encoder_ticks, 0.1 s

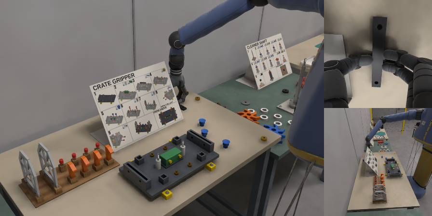R joints 84 39 -122 71 -54 6 -129, 857 -428 2, 1 1 -100, -27 -96 -1, 19, tips 0 -22 158, 15 20 159, -15 20 159. Torso joints 918. Base. Camera 35 977 919, 47 -73 -50, -84 -55 1
3001,2494,665,2851,1435,2121,576,19,0,-22,158,15,20,159,-15,20,159,918,0,0,2048

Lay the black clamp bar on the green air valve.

3012,2501,668,2866,1427,2119,579,3,0,-16,155,15,15,158,-15,16,158,918,0,0,2048
